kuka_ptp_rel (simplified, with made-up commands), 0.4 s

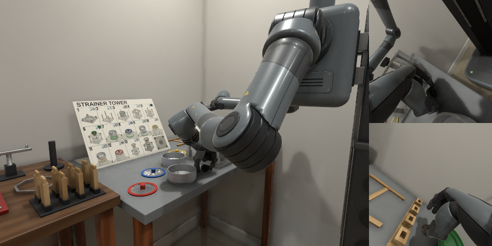R joints 22 44 -22 85 20 -47 37, 698 -374 106, 24 -4 -97, 96 -12 24, 38, tips 16 20 123, 26 74 125, 6 74 125, -13 40 66. L joints 1 47 -30 125 75 -69 -77, 379 109 20, 20 -17 -97, 37 92 -8, 21, tips 16 -21 123, 26 -72 125, 6 -44 75, -13 -40 67. Torso joints 673. Base. Camera -35 775 312, 60 -79 -15, -80 -61 0

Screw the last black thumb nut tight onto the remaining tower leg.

R: GRIP(37.4)
L: PTP_REL {A1 9.90, A2 -2.56, A3 -4.08, A4 -6.79, A5 3.26, A6 -10.42, A7 10.56}
